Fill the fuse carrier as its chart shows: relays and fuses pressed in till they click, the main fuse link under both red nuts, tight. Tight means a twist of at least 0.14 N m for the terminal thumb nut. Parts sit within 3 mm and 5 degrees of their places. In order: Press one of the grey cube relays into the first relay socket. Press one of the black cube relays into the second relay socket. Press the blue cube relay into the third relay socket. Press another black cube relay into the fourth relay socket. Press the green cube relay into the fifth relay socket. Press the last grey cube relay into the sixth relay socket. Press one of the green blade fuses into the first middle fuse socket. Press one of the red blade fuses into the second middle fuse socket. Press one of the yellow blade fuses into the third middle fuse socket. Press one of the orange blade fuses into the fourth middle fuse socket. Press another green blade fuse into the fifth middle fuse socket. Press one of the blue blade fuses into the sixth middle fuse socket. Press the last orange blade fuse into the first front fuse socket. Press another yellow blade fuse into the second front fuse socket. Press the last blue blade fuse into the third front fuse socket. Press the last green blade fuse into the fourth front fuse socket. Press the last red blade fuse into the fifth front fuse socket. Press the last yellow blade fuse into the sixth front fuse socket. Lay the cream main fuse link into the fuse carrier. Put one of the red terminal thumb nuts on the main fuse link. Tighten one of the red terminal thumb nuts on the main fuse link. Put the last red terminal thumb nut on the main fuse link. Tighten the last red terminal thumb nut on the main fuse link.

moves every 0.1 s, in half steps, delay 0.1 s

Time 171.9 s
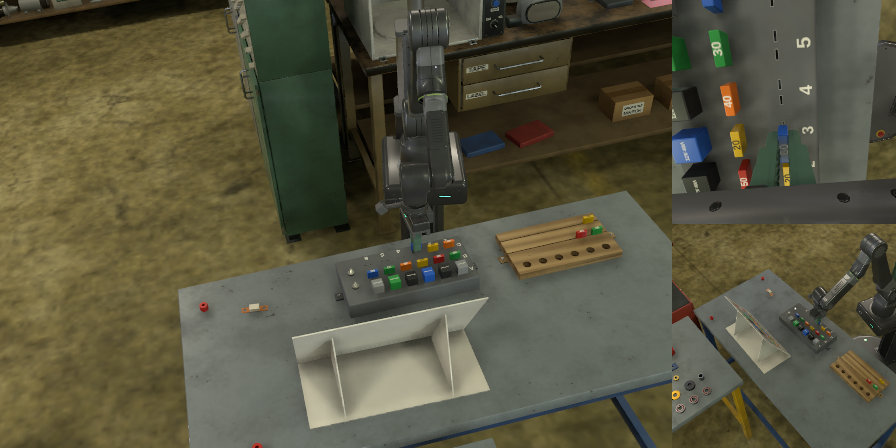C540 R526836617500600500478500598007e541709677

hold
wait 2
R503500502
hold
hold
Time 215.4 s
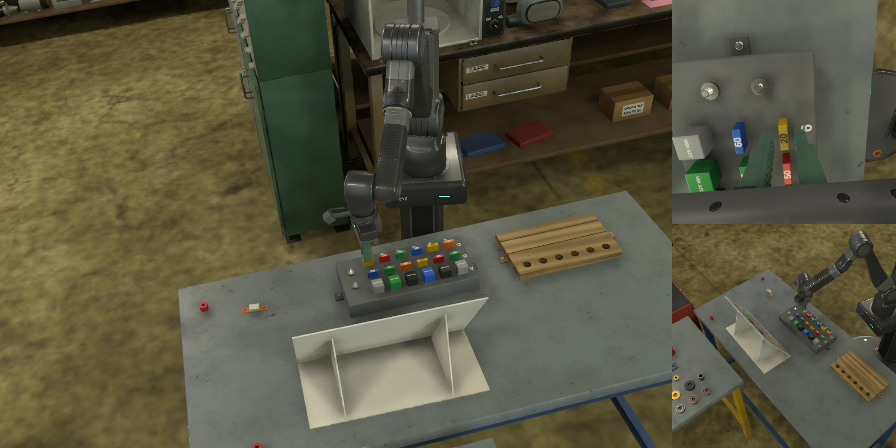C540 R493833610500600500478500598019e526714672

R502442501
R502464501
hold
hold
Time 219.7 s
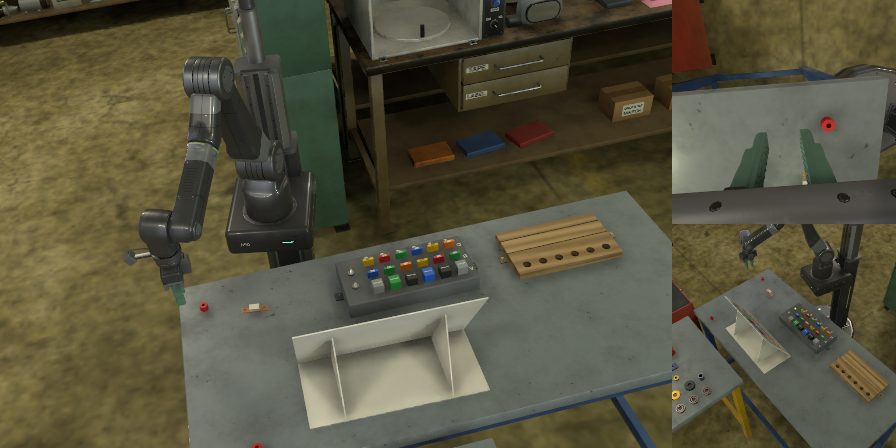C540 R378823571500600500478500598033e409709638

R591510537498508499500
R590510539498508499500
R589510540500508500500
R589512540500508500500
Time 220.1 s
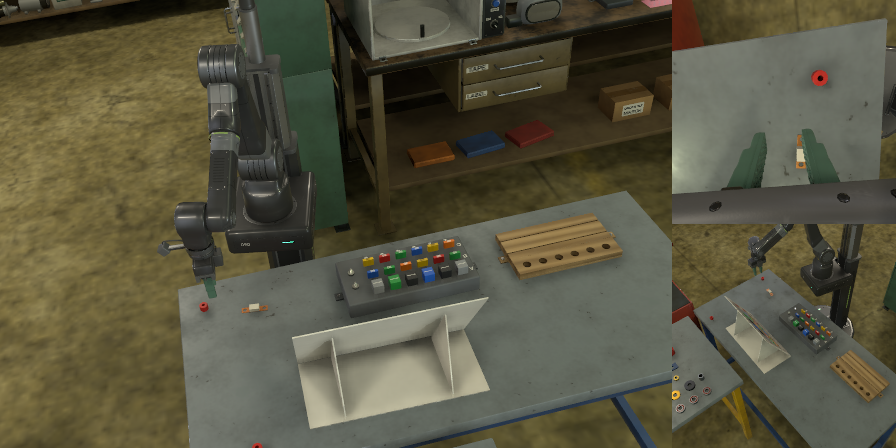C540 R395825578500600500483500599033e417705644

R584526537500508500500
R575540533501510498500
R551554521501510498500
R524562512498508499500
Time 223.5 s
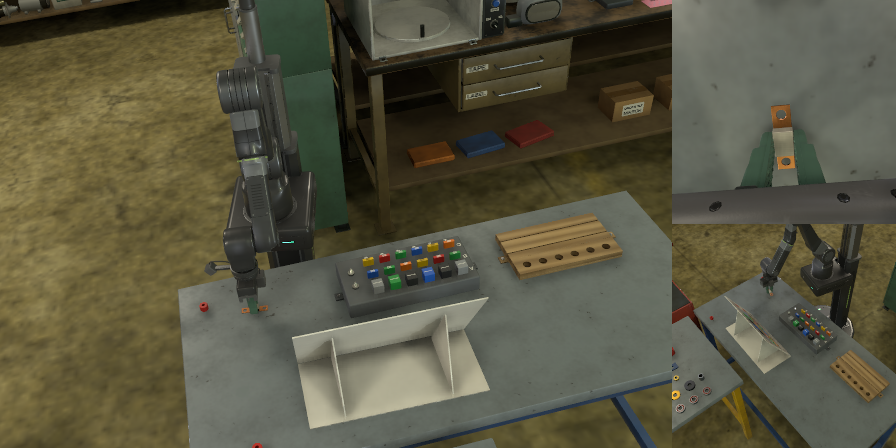C540 R416854588500600500493500600018e427713630

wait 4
R499482502
R499464502499498502500
R500448503499486502500
R500440503500472500500
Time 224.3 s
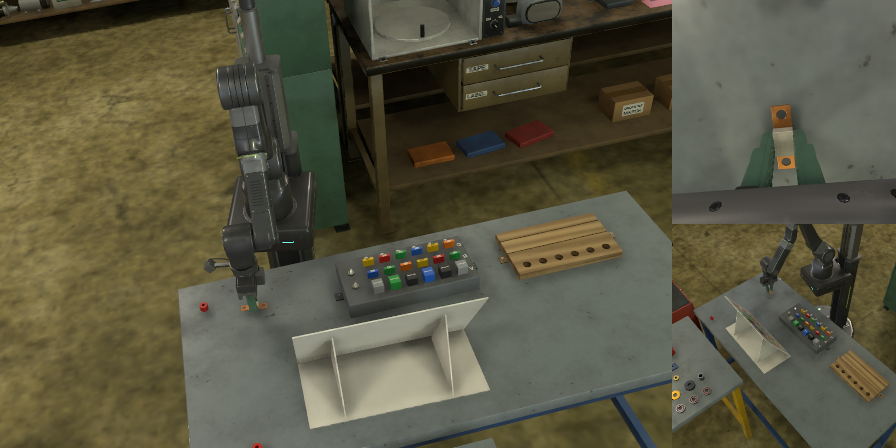C540 R416851587500600500493500600017e427711633

R500436500500466500500
R502438501500464500500
R510442502500464500500
R523448506500464500500
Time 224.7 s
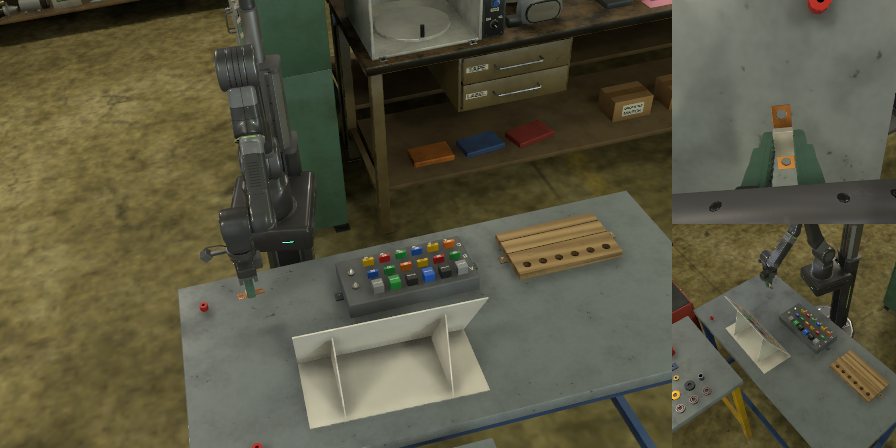C540 R416837588500600500469500595017e426705644

R539460508500466500500
R551472507500466500500
R559484507501464498500
R560492508501464498500
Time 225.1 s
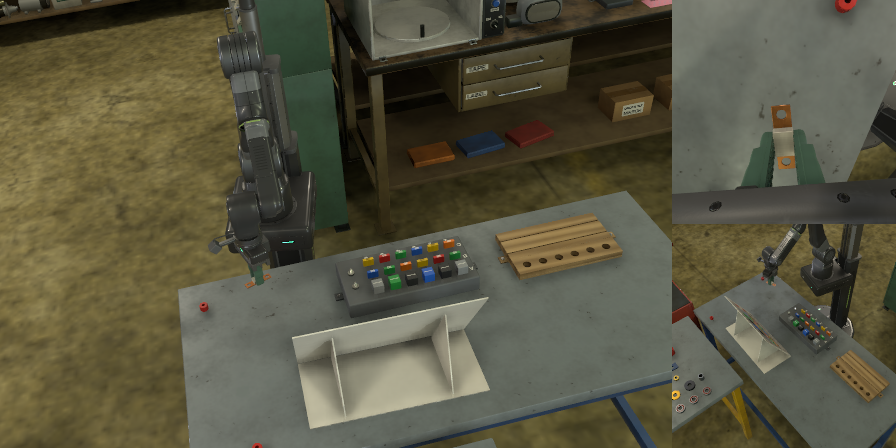C540 R424828589499600499446500584017e427702652

R560498508500466500500
R560500508500466500500
R561500511500464500500
R561500511501464498500
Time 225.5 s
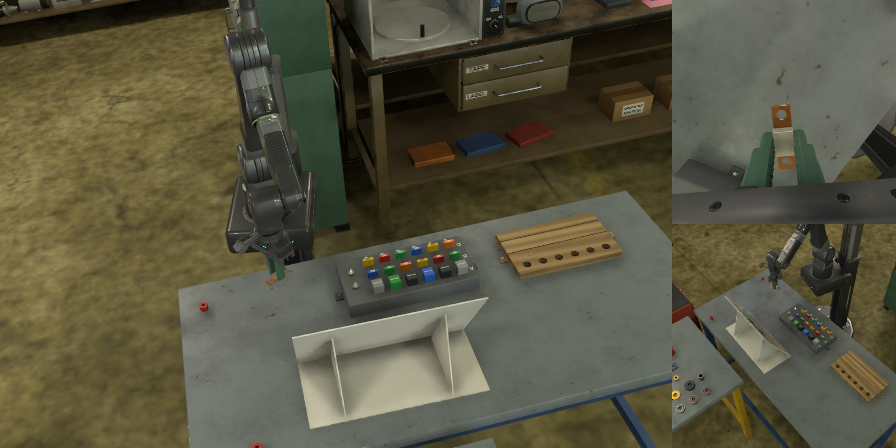C540 R437827590499600500426500567017e432702654

R560498508501466498500
R559498507500466500500
R560500508500464500500
R560500508501464498500
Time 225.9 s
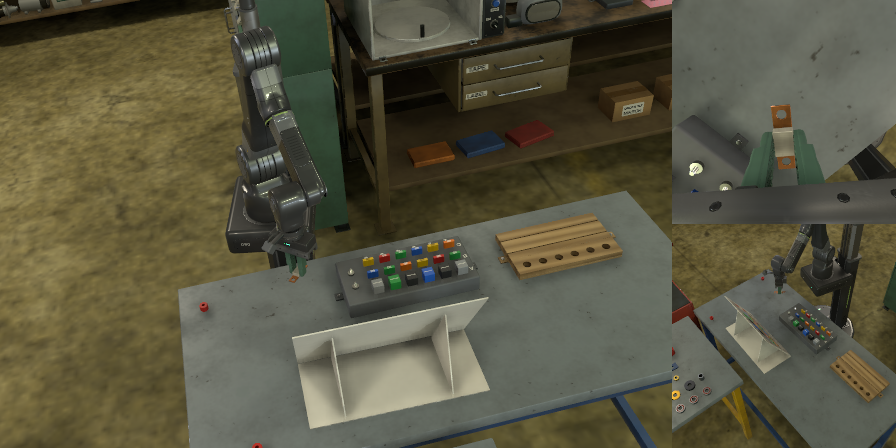C540 R450827592499600500411499545017e437702655

R560498508500466497500
R559498510498466499500
R559500510500464500500
R560500508500464500500
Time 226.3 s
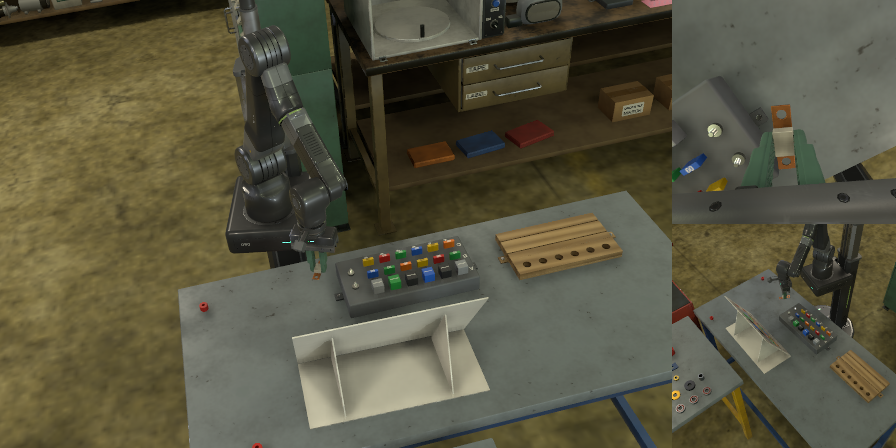C540 R463827593500600499402500520017e442703656

R560502508501466498500
R558506509501466498500
R553518508500464500500
R546528508500466500500
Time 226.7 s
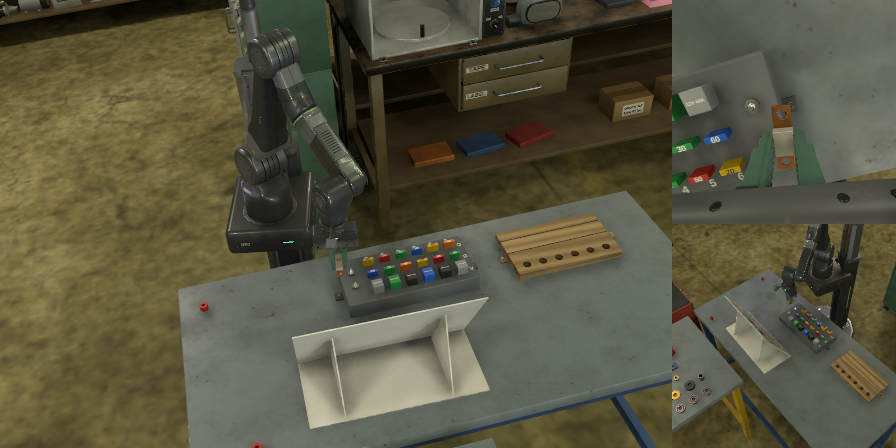C540 R476828595500600500400500494017e448705655

R528528505498480499500
R510524502
R499514502
R497504500501500498500
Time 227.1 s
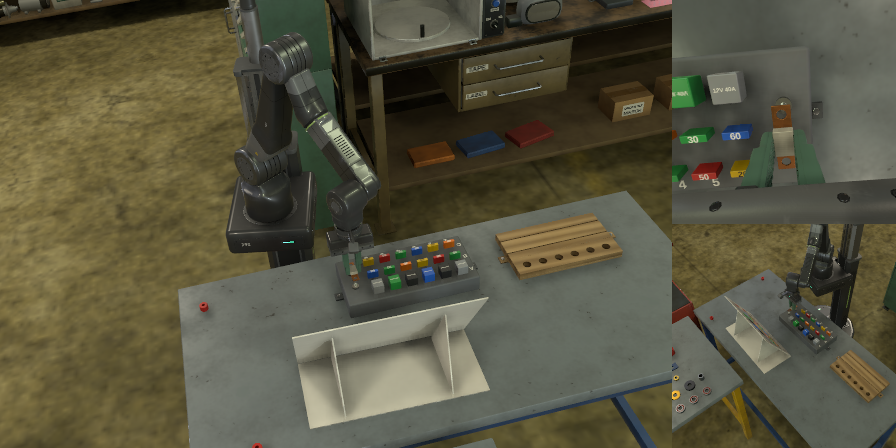C540 R483834596500600499402499478017e454708652

hold
R497498500500500500500
R497500500
R497504500
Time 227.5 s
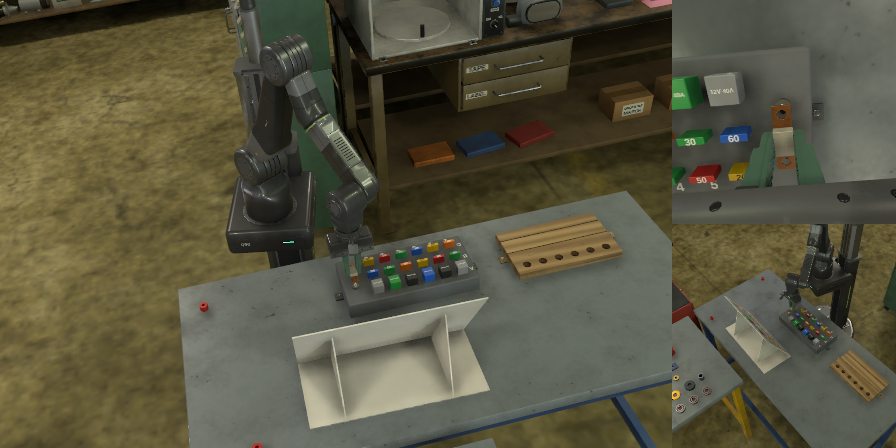C540 R483835596500600500402500478017e454708652

R497506500
R497506500
R497506500
R496508502
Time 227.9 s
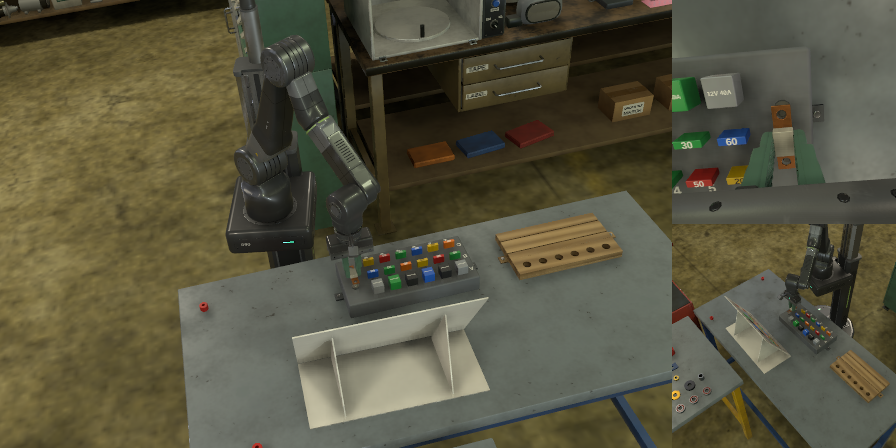C540 R483836596500600500402500478017e454708651

R496508502
hold
hold
R499498502
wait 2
R499504502
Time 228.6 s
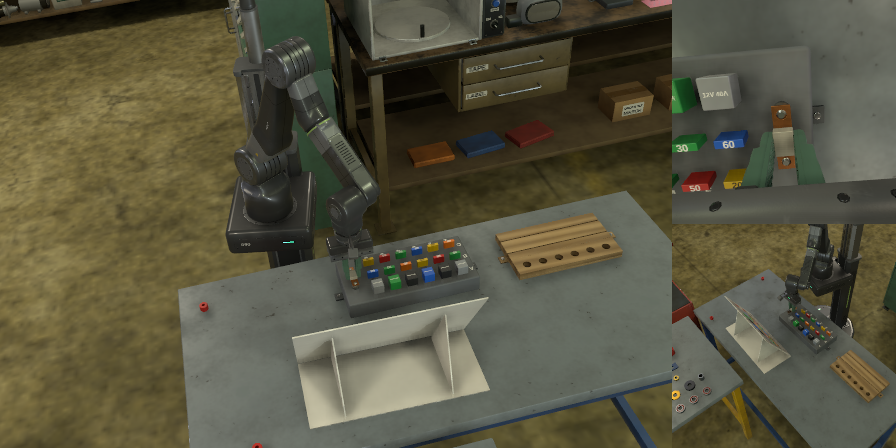C540 R483838596500600500402500478017e455709650

R499508502
R497510500
R497506500
hold
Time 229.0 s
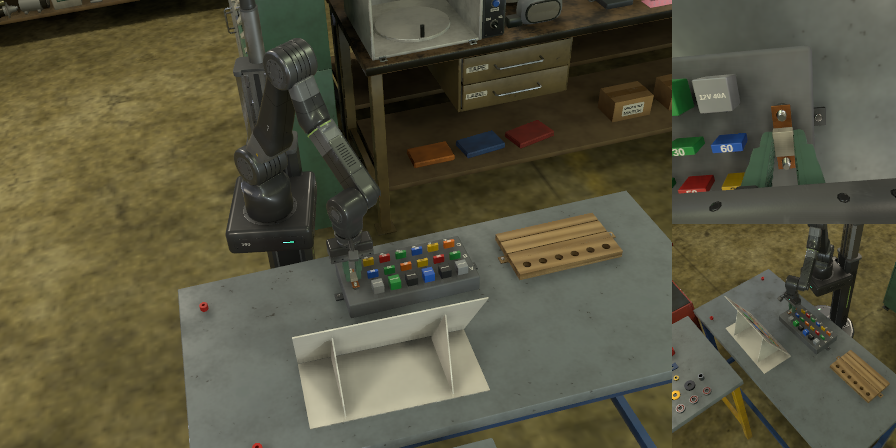C540 R483840596500600500402500478017e456710649

R499500502
hold
hold
R499500502500500500516
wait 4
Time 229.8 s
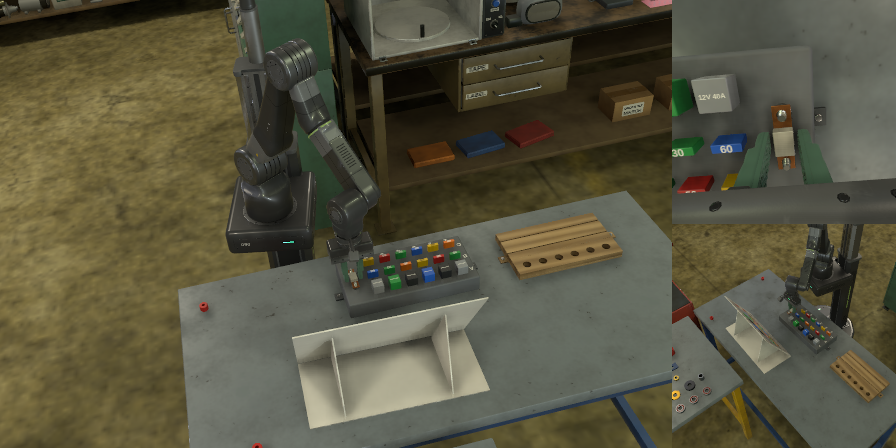C540 R483840596500600500402500478026e456710649

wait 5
R496498502
hold
hold
R497500500
hold
R497496500500500500505
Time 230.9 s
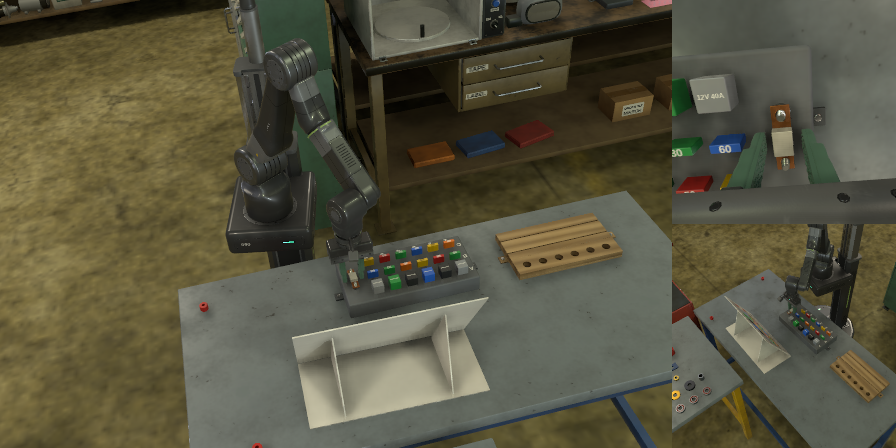C540 R483840596500600500402500478033e456710649

R497476500
R492456501
R468444500498490499500
R440446499500482500505
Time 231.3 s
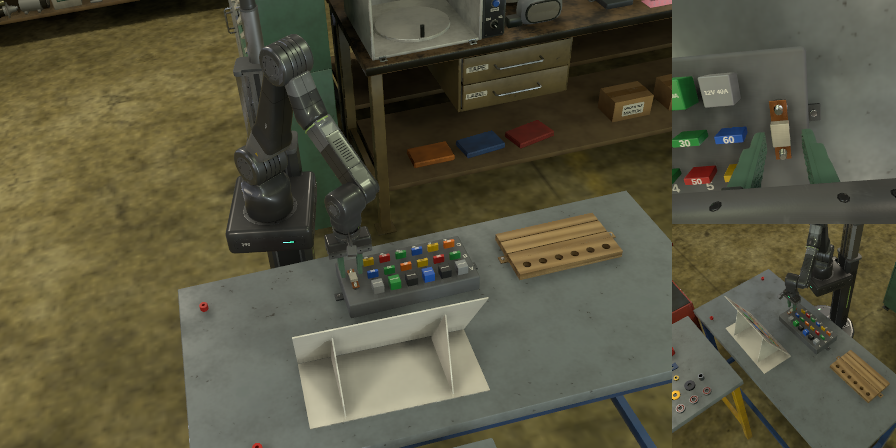C540 R482835596500600500402500478033e454708651

R413464498500478500497
R399484495500476500500
R391494495500476500500
R391498495500476500500
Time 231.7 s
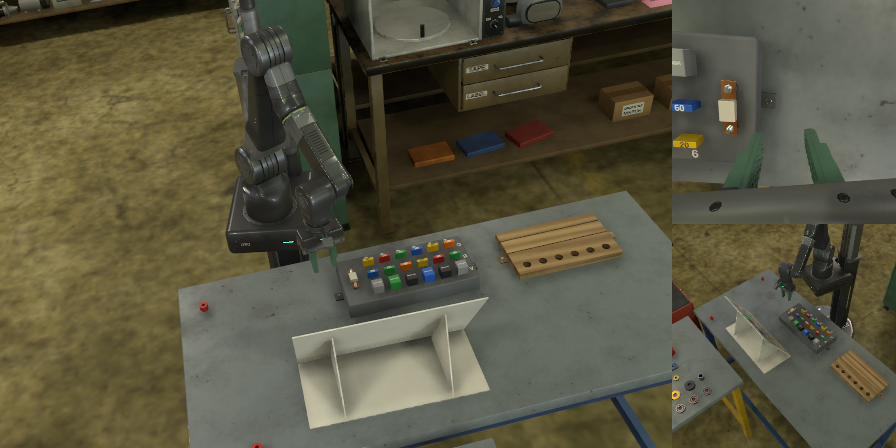C540 R466828595500600500407500463038e442703656

R391500495499476502500
R391500495500478503500
R391500495500478503500
R391500495499476502500
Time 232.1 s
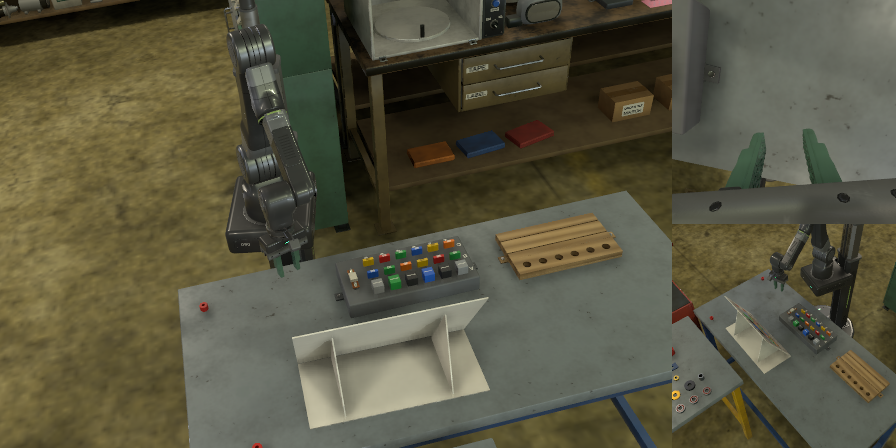C540 R440827593500600500416500446035e433701656

R391500495499476502500
R391500495499476502500
R391500495500478503500
R391500495500478503500
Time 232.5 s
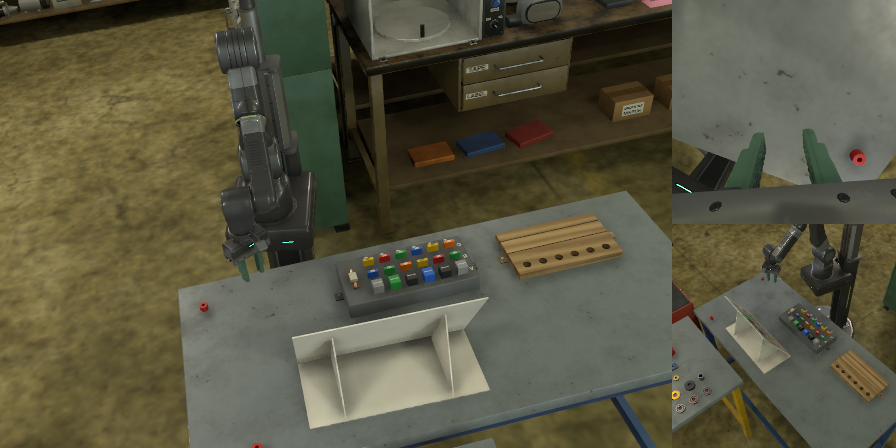C540 R419827592501600500425500433035e425701655

R391500495500476500500
R393502493500476500500
R395514493500476503500
R404530494500476503500
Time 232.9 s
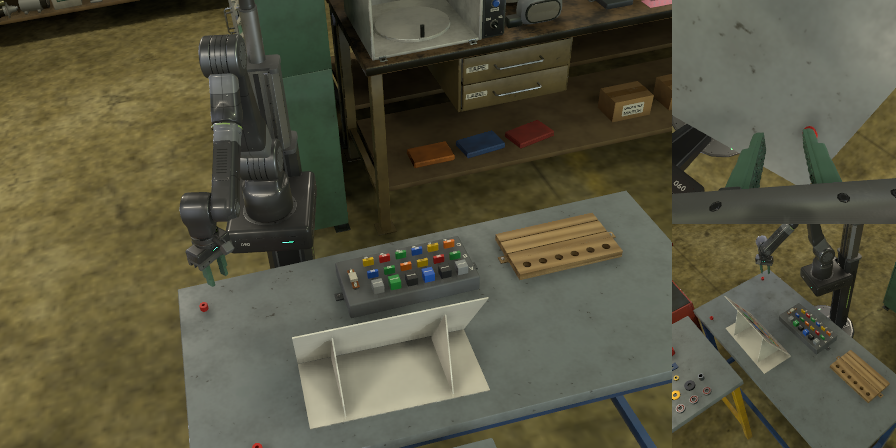C540 R394828590501600500440501420035e417702652

R436550497499478502500
R468562500499480502500
R490552500499486502500
R497534500
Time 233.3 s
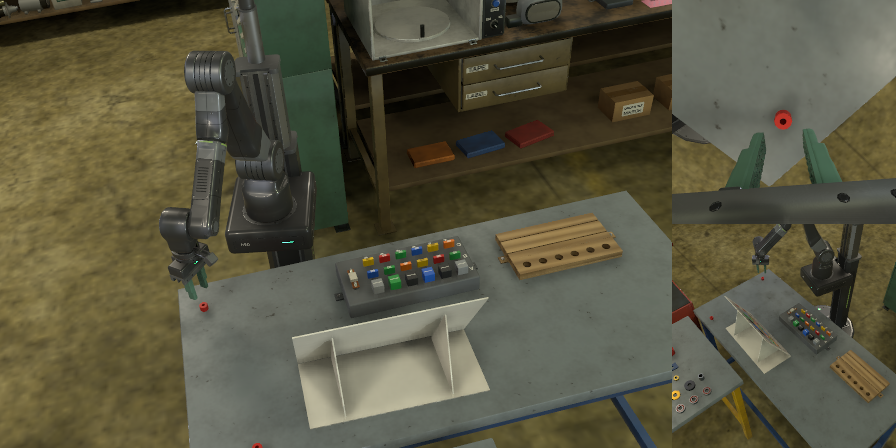C540 R382839590501600500453500412035e410707642

R502516501
hold
hold
hold
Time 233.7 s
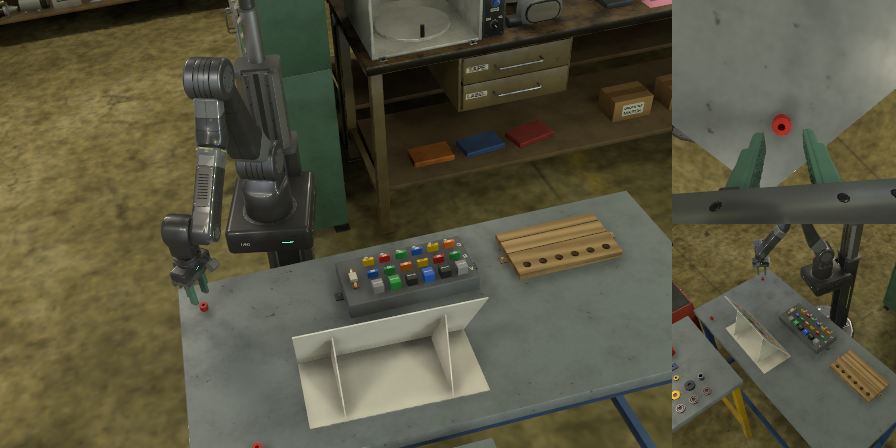C540 R382842590500600500454500411035e409709638

hold
hold
R503500502
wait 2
R502498501
hold
R502500501
R500512503
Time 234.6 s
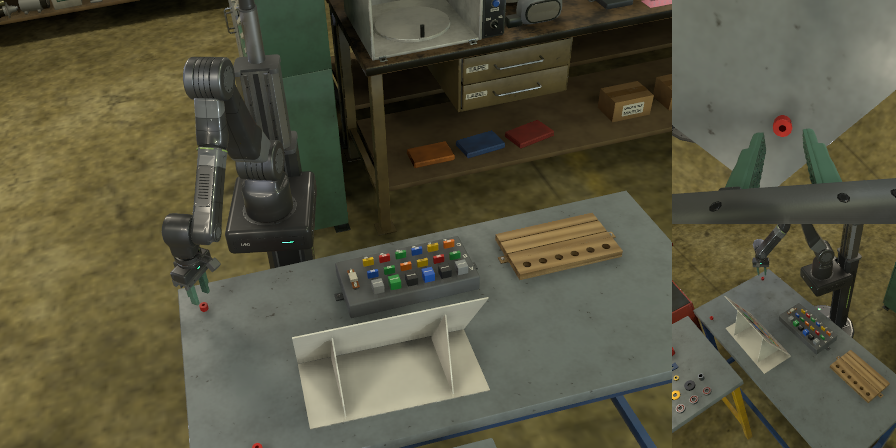C540 R382842590500600500454500411035e409709638

R500526503
R500534503
R500532503
R499526504
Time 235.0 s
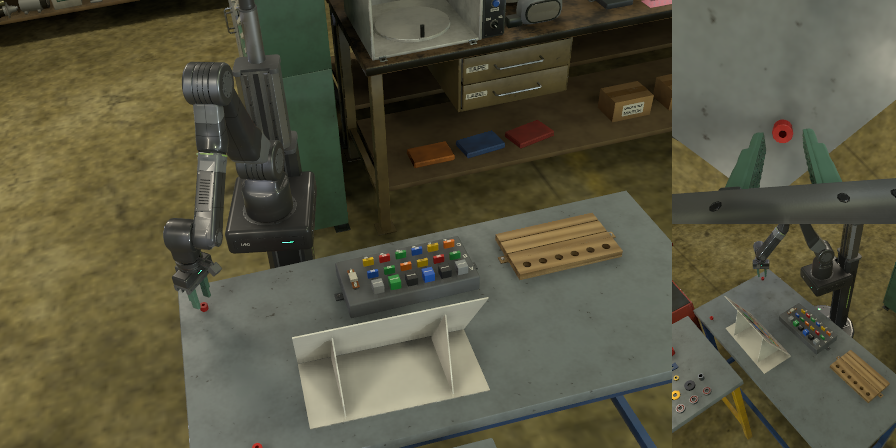C540 R382847590500600500454500411035e408711634

R499518504
R500510503
hold
hold
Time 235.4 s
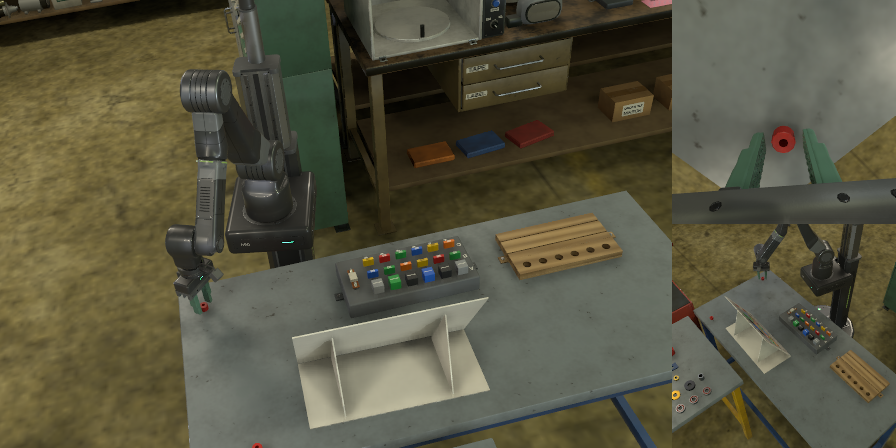C540 R382851590500600500454500411035e407713631

hold
R500498503500500500464
hold
hold
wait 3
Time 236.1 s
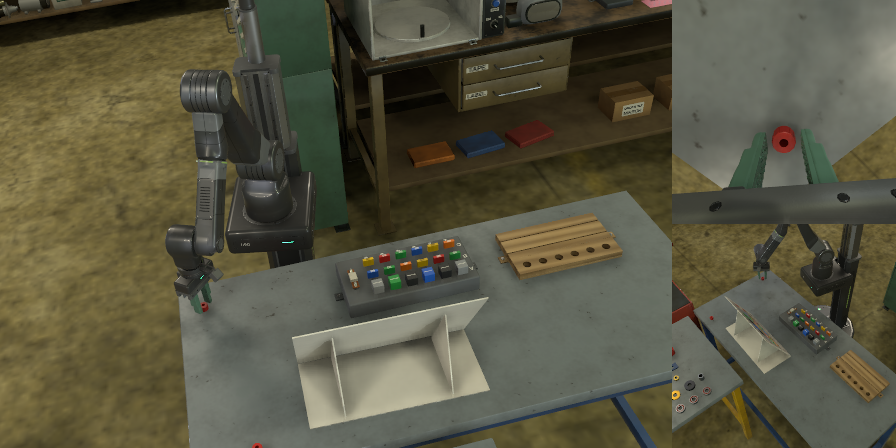C540 R382851590500600500454500411021e407713631

hold
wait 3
R502482501
R502460501500498500500
R500436503499490502500
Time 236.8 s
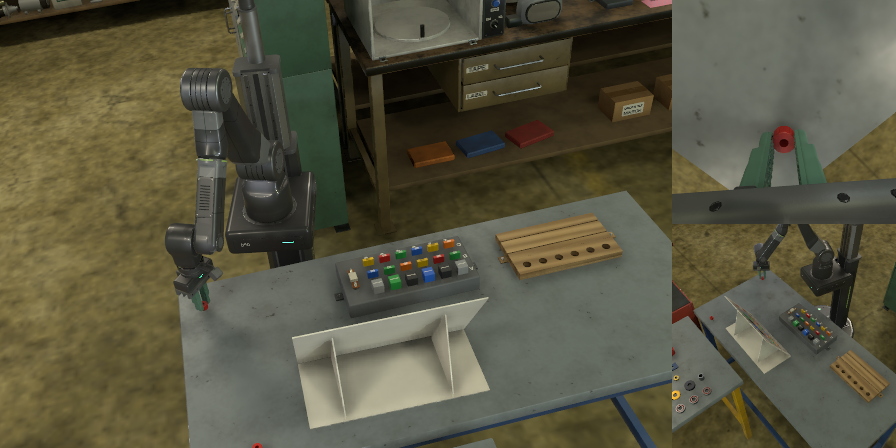C540 R382850590500600500454500411019e408712632

R503420502500484500500
R522416500500480500500
R544422499500478500500
R572448502502478501500
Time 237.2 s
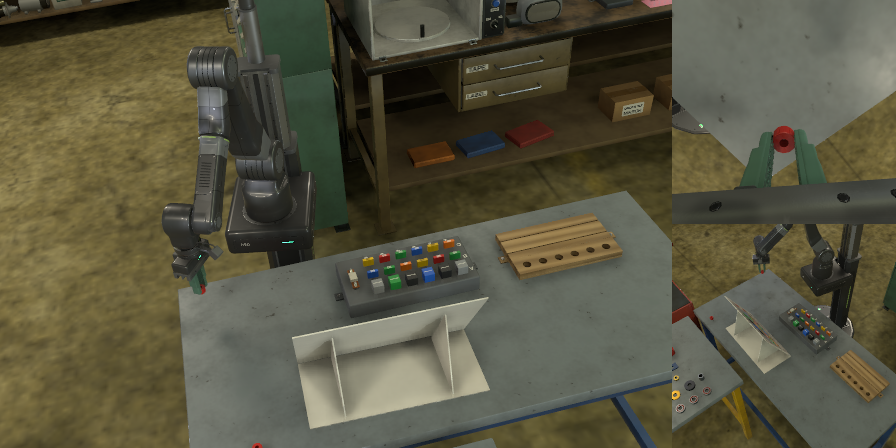C540 R384835590500600499463500407019e411706644

R592476501500480500500
R602494501500480500500
R603498499501478498500
R603500499501478498500
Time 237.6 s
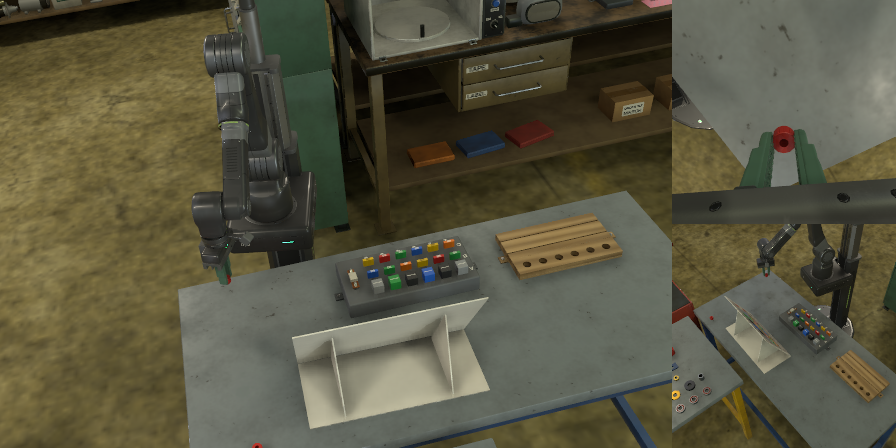C540 R405827590499600500480500402019e419702652

R603500499500478497500
R605500500498480499500
R602500501498480499500
R602500501501478498500
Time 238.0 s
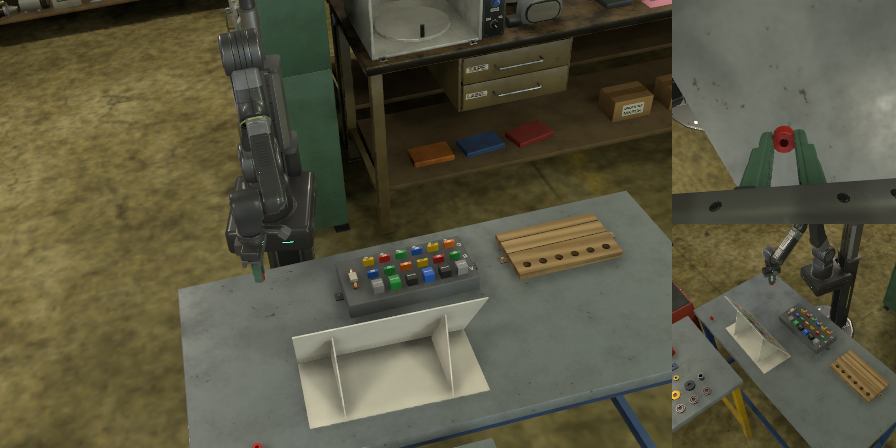C540 R427827590499600500496500400019e427702654

R603500499501478498500
R603500499500480497500
R603500499500480497500
R603500499501478498500
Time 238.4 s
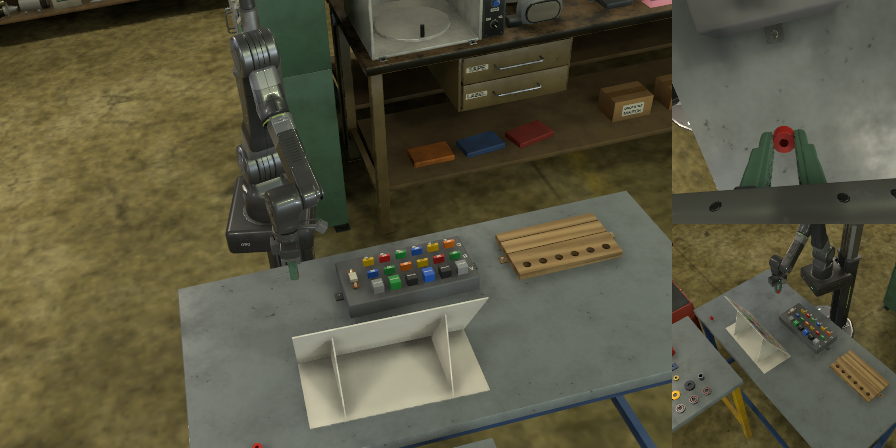C540 R449827590499600500512500401019e435703654

R603502499500478500500
R602502498498480499500
R599502498500480497500
R588508500501478498500
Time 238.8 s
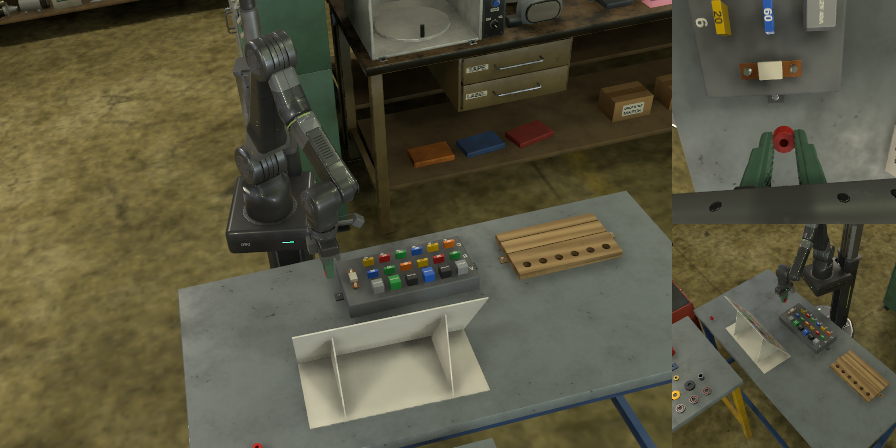C540 R468828589499600500526500403019e445705652

R572516502501480498500
R544520499500488497500
R517522500
R502512501
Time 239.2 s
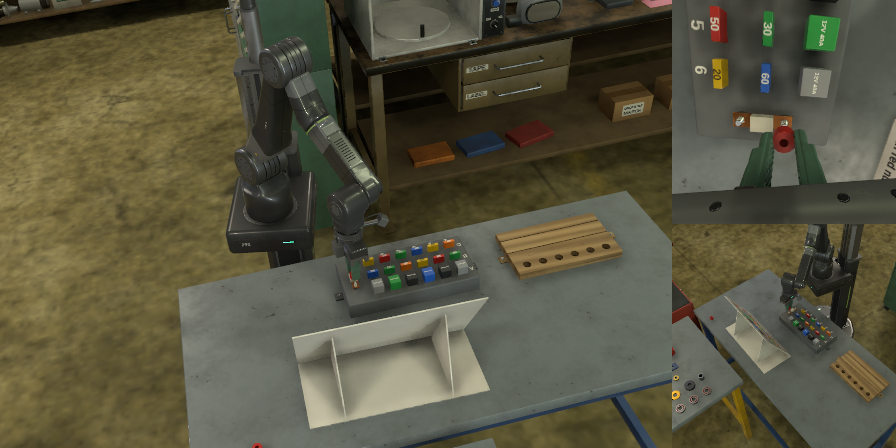C540 R484831589500600500539500408019e453709650

R499504502500500500500
hold
hold
hold
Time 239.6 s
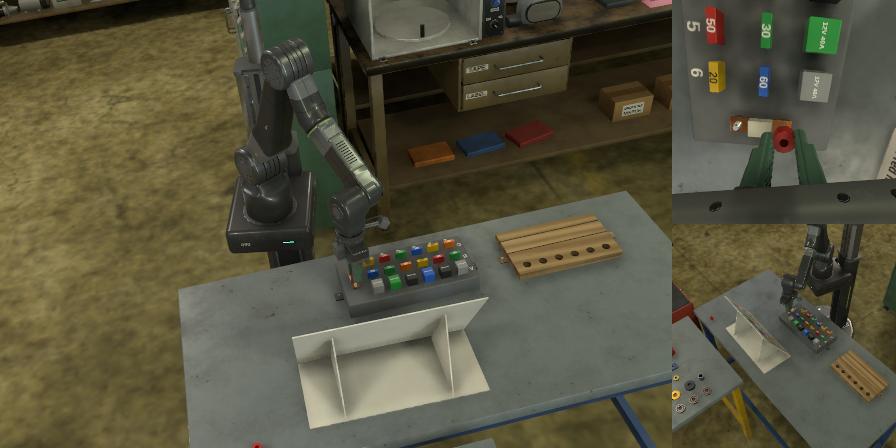C540 R485833589500600500539500408019e454709649

hold
R496498502
R494498501
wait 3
R498502503
R498506503
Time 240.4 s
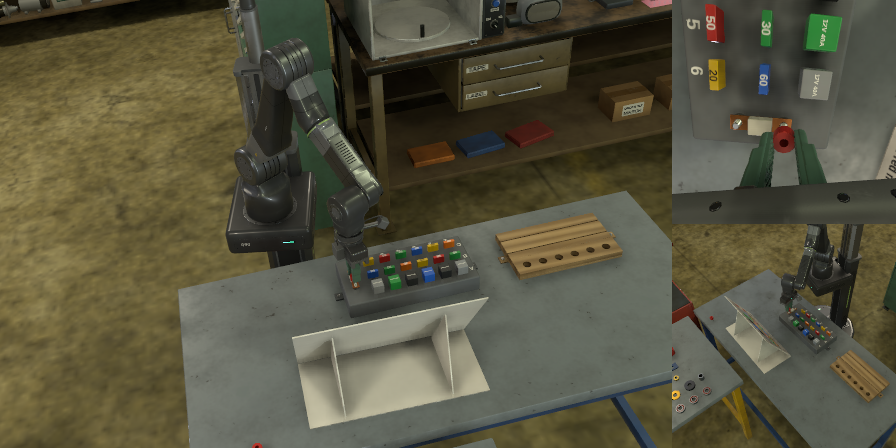C540 R484833589500600500539500408019e454709649

R499508502
R499508502
R499510502
R498510503
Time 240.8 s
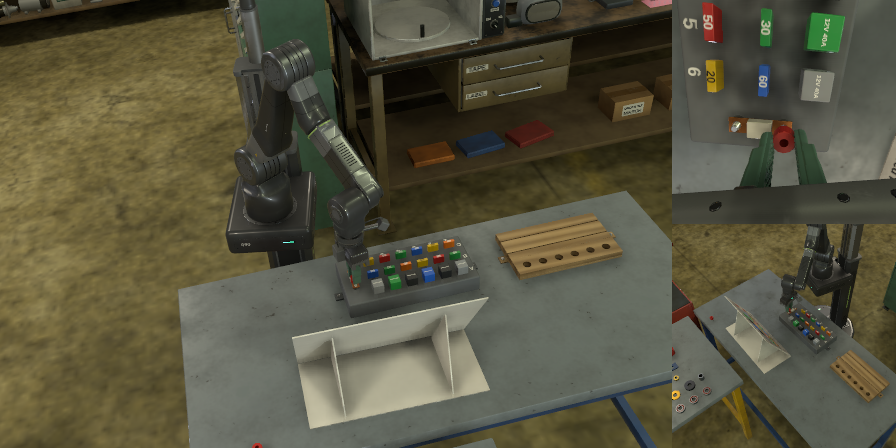C540 R484834589500600500539500408019e455710648

R496506502
hold
hold
R497502500500546500500
